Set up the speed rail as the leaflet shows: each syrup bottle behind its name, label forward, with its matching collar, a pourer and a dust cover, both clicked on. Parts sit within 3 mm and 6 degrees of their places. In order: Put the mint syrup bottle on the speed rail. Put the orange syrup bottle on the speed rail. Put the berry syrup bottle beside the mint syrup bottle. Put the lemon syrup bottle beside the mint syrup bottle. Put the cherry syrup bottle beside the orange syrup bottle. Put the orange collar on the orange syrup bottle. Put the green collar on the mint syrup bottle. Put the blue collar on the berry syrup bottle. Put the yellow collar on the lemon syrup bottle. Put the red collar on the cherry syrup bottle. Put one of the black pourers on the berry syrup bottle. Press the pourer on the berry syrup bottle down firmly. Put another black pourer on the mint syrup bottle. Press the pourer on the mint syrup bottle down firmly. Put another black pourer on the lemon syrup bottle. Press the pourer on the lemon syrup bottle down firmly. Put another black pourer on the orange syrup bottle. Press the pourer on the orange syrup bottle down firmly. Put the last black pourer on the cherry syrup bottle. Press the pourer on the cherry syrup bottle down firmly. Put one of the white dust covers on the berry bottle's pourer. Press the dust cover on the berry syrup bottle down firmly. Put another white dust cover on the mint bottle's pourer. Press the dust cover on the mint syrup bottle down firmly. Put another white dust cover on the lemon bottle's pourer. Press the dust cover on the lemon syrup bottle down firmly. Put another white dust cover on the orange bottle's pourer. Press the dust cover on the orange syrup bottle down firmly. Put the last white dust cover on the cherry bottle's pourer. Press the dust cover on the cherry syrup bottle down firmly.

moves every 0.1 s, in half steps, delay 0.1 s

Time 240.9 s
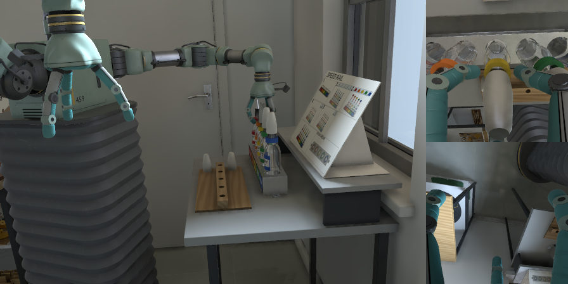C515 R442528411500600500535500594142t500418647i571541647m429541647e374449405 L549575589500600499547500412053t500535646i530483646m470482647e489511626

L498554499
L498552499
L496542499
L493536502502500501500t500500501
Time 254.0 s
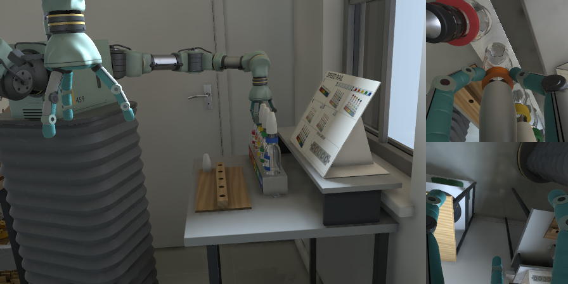C515 R442528411500600500535500594142t500418647i571541647m429541647e374449405 L550580610500600500600500503039t500528647i523487647m475486647e483516634

Lt500502500i502498500m498498500
Lt500503500i503498500m497498500
Lt500504500i504498500m496498500
Lt500506499i507497499m495497499
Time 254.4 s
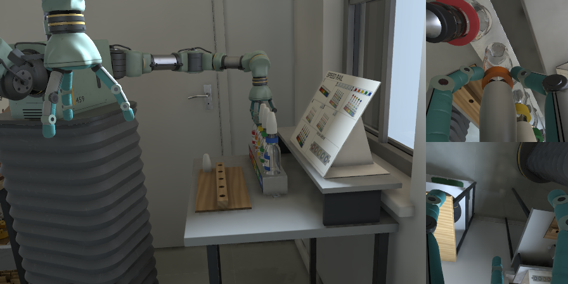C515 R442528411500600500535500594142t500418647i571541647m429541647e374449405 L550580610500600500600500503046t500531648i526485648m472484648e483516634

Lt500504499i505498499m497498499
hold
Li501499500
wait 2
L498480499
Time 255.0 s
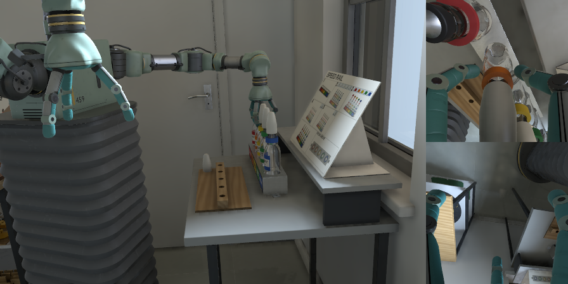C515 R442528411500600500535500594142t500418647i571541647m429541647e374449405 L550580610500600500600500503055t500535647i531482647m469482647e483516634

L498460499
L496426501
L494398500
L487368500
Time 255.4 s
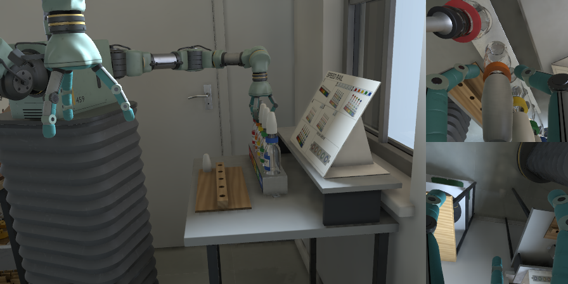C515 R442528411500600500535500594142t500418647i571541647m429541647e374449405 L550571610500600500600500504055t500535647i531482647m469482647e483512635

L482352498t500497500i497502500m503502500
L468350496500492500500t500496499i495503499m505503499
L450366492500484500500t500497500i497501500m503502500
L428406489500470500500t500497499i496502499m504502499
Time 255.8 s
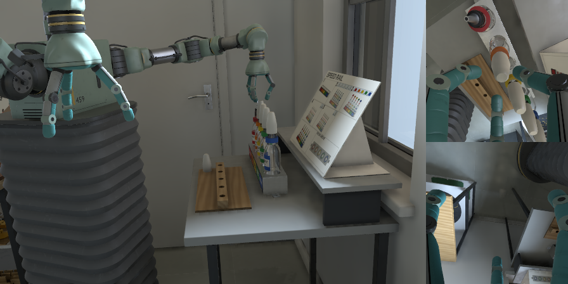C515 R442528411500600500535500594142t500418647i571541647m429541647e374449405 L546549609501600500600499506047t500532646i527484646m473484646e481503636

L410454487499460502500t500500501i501500500m499500500
L393514486499452502500i501500500
L384558482499450502500
L380594481499448502500
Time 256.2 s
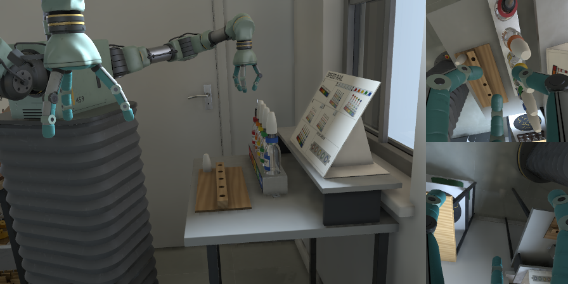C515 R442528411500600500535500594142t500418647i571541647m429541647e374449405 L532547607501600500596500529047t500532647i527484646m472484646e473504644

L382610482499448502500
L387622484499448502500
L392626483500448500500
L396630484500448500500
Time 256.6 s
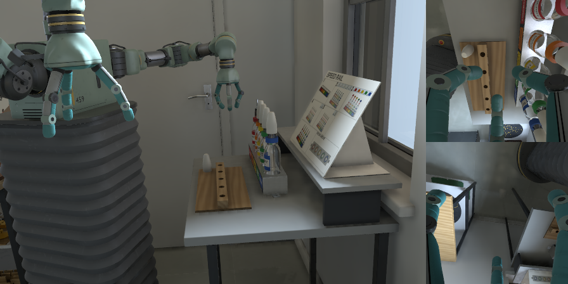C515 R442528411500600500535500594142t500418647i571541647m429541647e374449405 L514565604500600500584500554048t500532647i527484646m472484646e463510652

L398632483498448499500
L404630485497446501500
L410624485497448501500
L424610487497454501500
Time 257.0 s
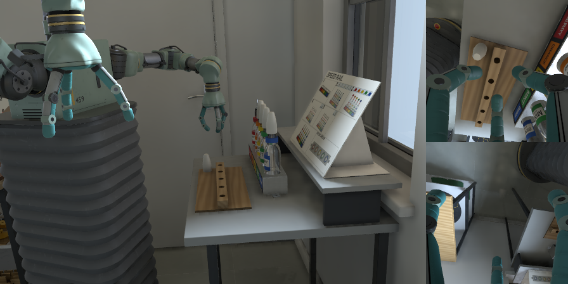C515 R442528411500600500535500594142t500418647i571541647m429541647e374449405 L499586602500600500566500575048t500532647i527484646m472484646e456513656

L438594490500464500500
L458574494500478500500
L474556496500488500500
L487534500
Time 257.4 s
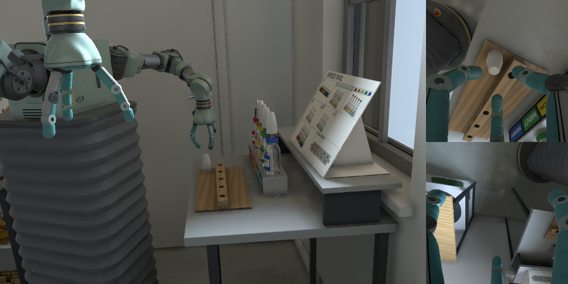C515 R442528411500600500535500594142t500418647i571541647m429541647e374449405 L491600601500600500554500584048t500532647i527484646m472484646e456515656

L494516500
hold
hold
L498498499
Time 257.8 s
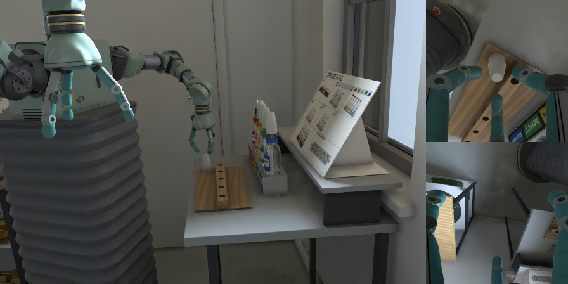C515 R442528411500600500535500594142t500418647i571541647m429541647e374449405 L491602601500600500553500585048t500532647i527484646m472484646e456516656

hold
hold
hold
L500498500
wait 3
L499518497
L499540497
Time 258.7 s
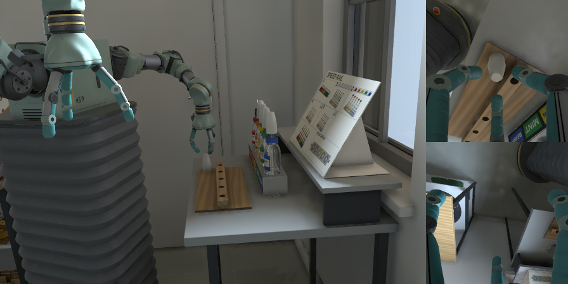C515 R442528411500600500535500594142t500418647i571541647m429541647e374449405 L491603601500600500553500585048t500532647i527484646m472484646e457516656

L499570497
L499586497e533532477
L498584499e533528477
L498568499
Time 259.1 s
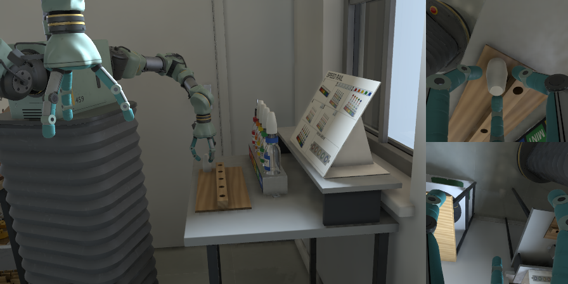C515 R442528411500600500535500594142t500418647i571541647m429541647e374449405 L491615600500600500553500585048t500532647i527484646m472484646e461520653

L497542501
hold
hold
Lt500494499i497502500m503501500
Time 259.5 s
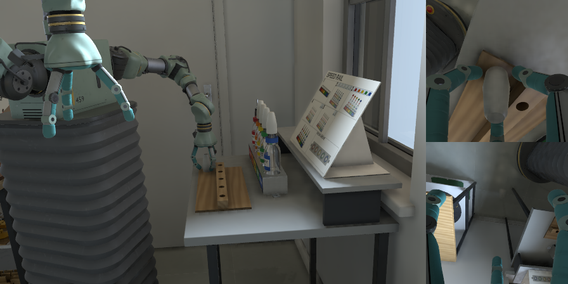C515 R442528411500600500535500594142t500418647i571541647m429541647e374449405 L491620600500600500553500585048t500532647i527484646m472484646e463522651

Li496502500m504502500
Lt500494499
Lt500495500i496502500m504502500
Li496502500m503502500
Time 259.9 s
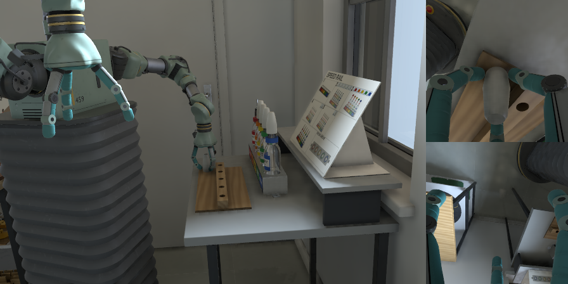C515 R442528411500600500535500594142t500418647i571541647m429541647e374449405 L491620600500600500553500585037t500525646i524486646m476486646e463522651

Lt500496500i496502500m503502500
Lt500496500i496502500m503502500
Lt500501500i501500500m504502500
L498498499t500498499i497502499m503502499
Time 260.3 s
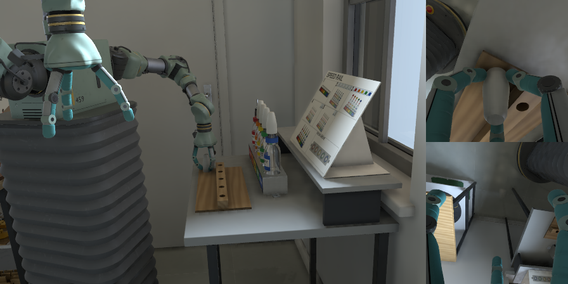C515 R442528411500600500535500594142t500418647i571541647m429541647e374449405 L491620600500600500553500585032t500523647i521487647m479488647e463522651

Lt500493497i491506496m508504497
L498496499t500491497i489506495m508505496
L498482499
L500464500t500493497
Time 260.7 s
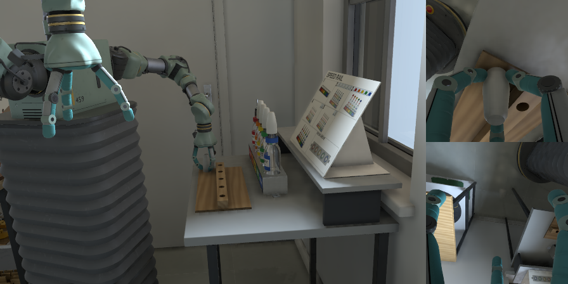C515 R442528411500600500535500594142t500418647i571541647m429541647e374449405 L491620600500600500553500585030t500522646i520488646m479488646e463522651

L505436504i491506496
L514410509
L532388519
L552374528
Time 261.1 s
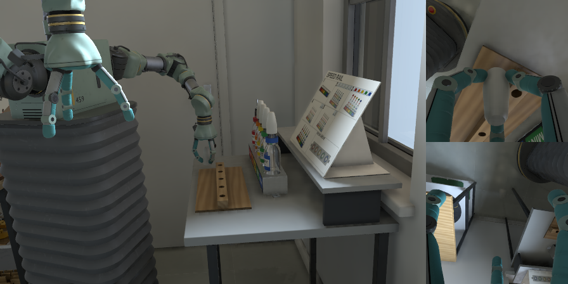C515 R442528411500600500535500594142t500418647i571541647m429541647e374449405 L493609601500600500553500585030t500522646i520488646m479488646e459517654

L568370537
L580372544m509505496
L587376548t500491496i490507495m511505495
L593380550t500490496i488508495m512506495
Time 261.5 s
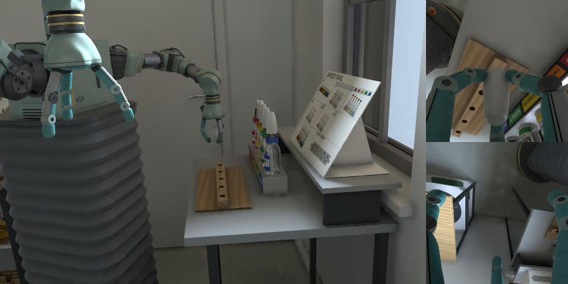C515 R442528411500600500535500594142t500418647i571541647m429541647e374449405 L505589608500600500553500585029t500522646i520488646m480488646e456513656

L594384552
L596386553i487508494m512507494
L600388554
L602390555
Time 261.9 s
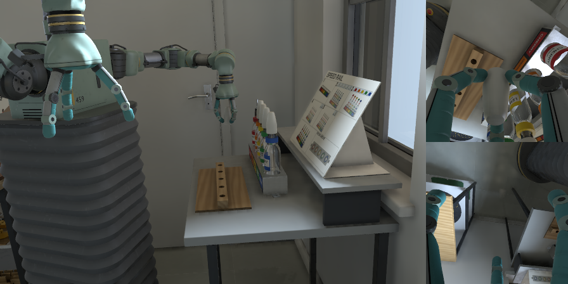C515 R442528411500600500535500594142t500418647i571541647m429541647e374449405 L521572616500600500553501585029t500521646i520488646m480488646e461511654

L604392556
L602396555
L599406552e573460440
L591420549e571458437
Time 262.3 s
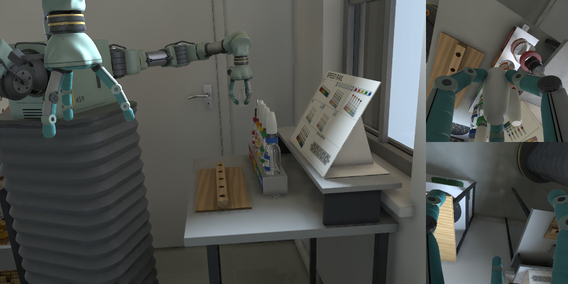C515 R442528411500600500535500594142t500418647i571541647m429541647e374449405 L537556625499600499553501585029t500521646i520489646m480488646e471508647

L577446542
L560470535
L539500523
L519518513t500493497i491505496m507505497
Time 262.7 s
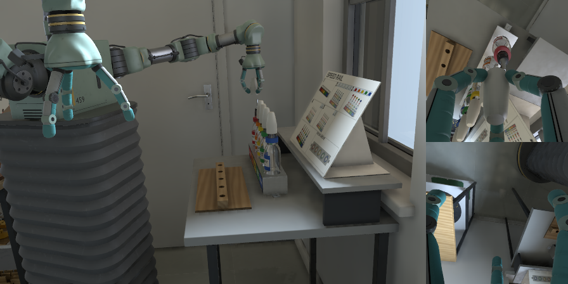C515 R442528411500600500535500594142t500418647i571541647m429541647e374449405 L548550631500600499553501585029t500521646i520489646m480488646e479503639

L507520504
L500512500
hold
hold
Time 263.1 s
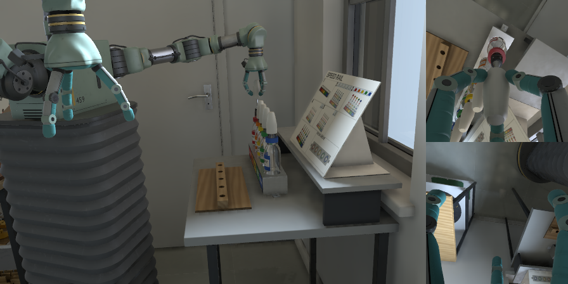C515 R442528411500600500535500594142t500418647i571541647m429541647e374449405 L550553632500600500553500585030t500522646i520488646m479489646e480504638

L496498499
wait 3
L494496498
hold
hold
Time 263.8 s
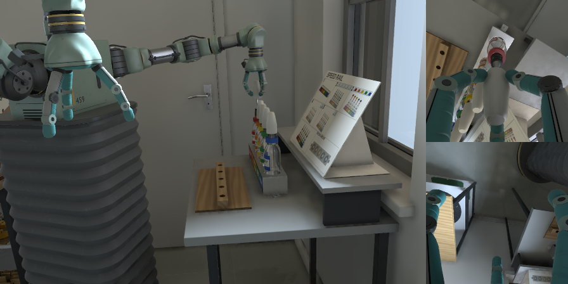C515 R442528411500600500535500594142t500418647i571541647m429541647e374449405 L549553631500600500553500585030t500522646i520488646m479489646e480504638

hold
hold
L498514499
L498534499
L498560499
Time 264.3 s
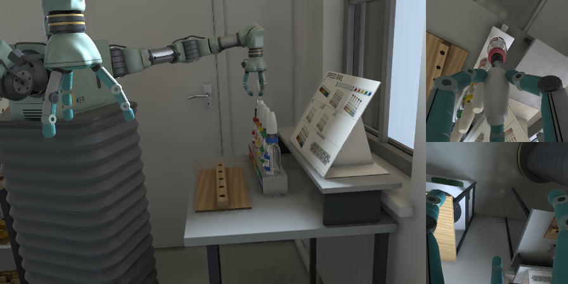C515 R442528411500600500535500594142t500418647i571541647m429541647e374449405 L549555631500600500553500585030t500522646i520488646m479489646e480505638

L498574499
L496572501
L496560499
L496546499
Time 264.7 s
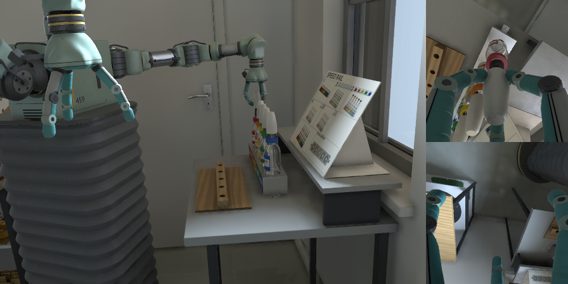C515 R442528411500600500535500594142t500418647i571541647m429541647e374449405 L550566632500600500553500585030t500522646i520488646m479489646e479510639

L496536499
L496524499
hold
Li492507496m508504497
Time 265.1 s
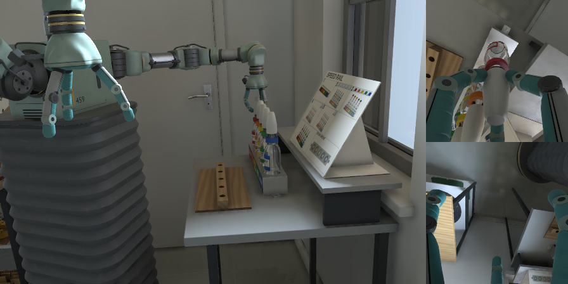C515 R442528411500600500535500594142t500418647i571541647m429541647e374449405 L549571631500600500553500585029t500522646i520488646m479489646e479512639

Lt500492497i491507495m510505496
Lt500491497i489508495m511505496
Lt500490496i488508494m512506495
Lt500495498i494504498m506503498
Lt500501500i500500501m499500500
Lt500502500i501499500m498499500
Lt500503500i502499500m497499500
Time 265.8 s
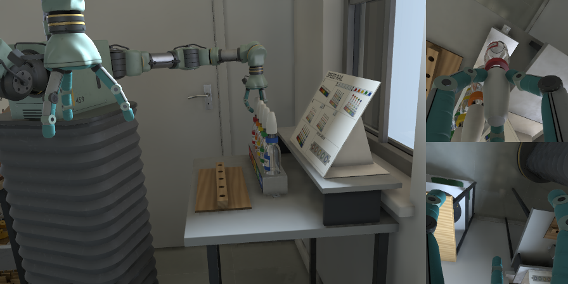C515 R442528411500600500535500594142t500418647i571541647m429541647e374449405 L549571631500600500553500585032t500523646i521488646m479488646e479512639

Lt500503500i503498500m497498500
Lt500508500i507496500m494496500
Lt500509500i507496500m494496500
Li506496500
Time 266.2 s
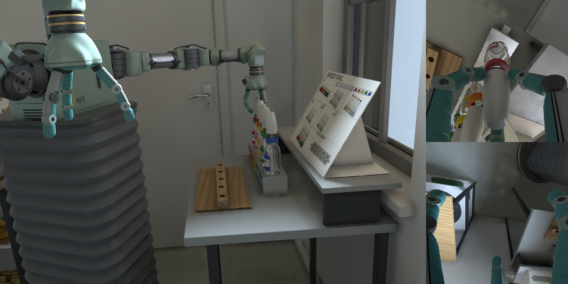C515 R442528411500600500535500594142t500418647i571541647m429541647e374449405 L549571631500600500553500585043t500529646i526486646m474485646e479513639

Lt500504500m497498500
hold
L498506499
L498526499
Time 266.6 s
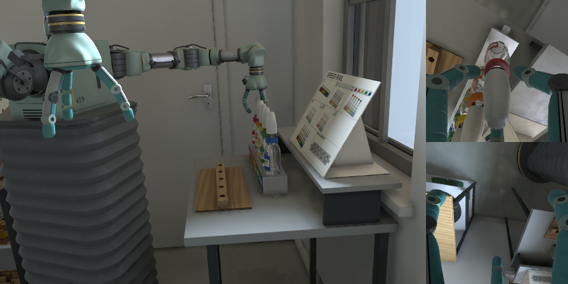C515 R442528411500600500535500594142t500418647i571541647m429541647e374449405 L549571631500600500553500585053t500535646i530483646m470483646e479513639

L498544499
L496556499
L496558499
L496556499
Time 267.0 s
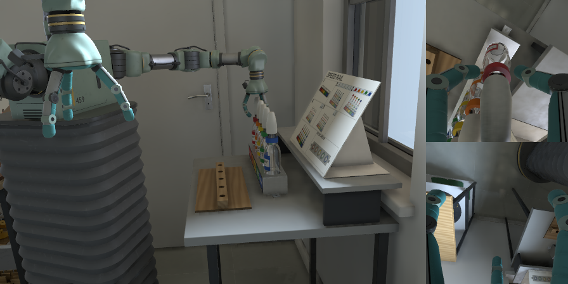C515 R442528411500600500535500594142t500418647i571541647m429541647e374449405 L549578631500600500553500585054t500535646i530482646m470483646e479516639

L496544499
hold
hold
hold
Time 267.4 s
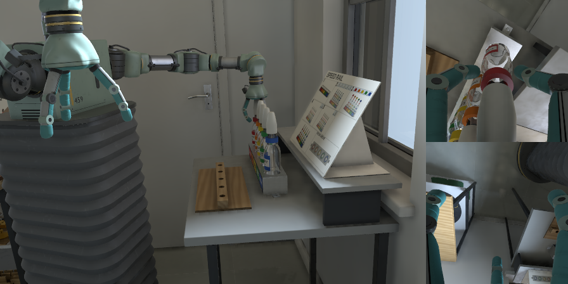C515 R441528410500600501535499594142t500418647i571541647m429541647e374449405 L549581631501600499553500585054t500535646i530482646m470483646e480517638

hold
hold
hold
L497516503
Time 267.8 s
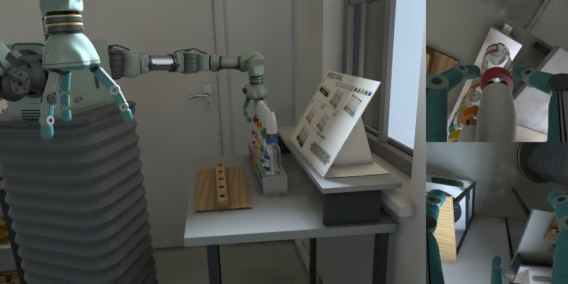C515 R441528410500600500535500594142t500418647i571541647m429541647e375449405 L550581631501600499553500585054t500535646i530482646m470483646e480517638

L497500503
L499470504
L499438504
L497404503
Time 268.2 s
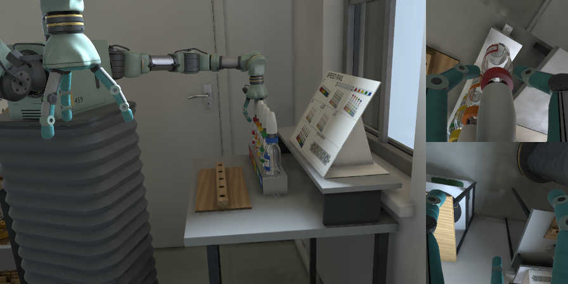C515 R442528411500600500535500594142t500418647i571541647m429541647e374449405 L550580631500600500553500585054t500535646i530482646m470483646e480516638

L494380500
L492372499
L492370497
L496374499
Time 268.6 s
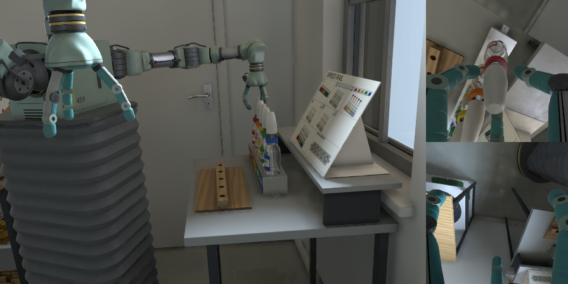C515 R442528411500600500535500594142t500418647i571541647m429541647e374449405 L549563632500600500553500585054t500535646i530482646m470483646e479508639

L494376498
L475384500
L446398499
L403434499
